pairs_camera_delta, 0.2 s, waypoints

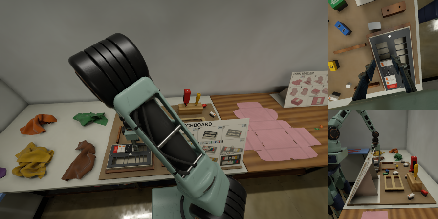R -165 207 740, -1 69 72, 9 72 -69, 55. Base. Camera 780, 0 -69 -72

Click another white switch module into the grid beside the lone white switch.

position x=+45 y=-22 z=+13 rotation rx=+0.0 ry=-1.8 rz=-2.0 grip=+2 | base forward=+0 left=+0 turn_left=+0.0
